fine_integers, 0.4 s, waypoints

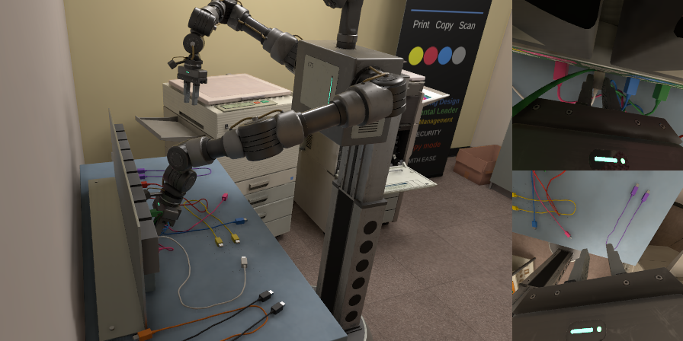R 475 -319 355, 8 4 -100, 50 -87 0, 32. L 693 93 62, 42 0 -91, 0 -100 0, 17. Base. Camera 827 1155 789, -36 -83 -43, -93 37 6
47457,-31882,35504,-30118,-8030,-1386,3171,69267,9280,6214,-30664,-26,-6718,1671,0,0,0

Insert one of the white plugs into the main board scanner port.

48059,-31925,35223,-30106,-8025,-1302,3171,69692,9202,5805,-30657,-14,-6586,0,50,0,-4
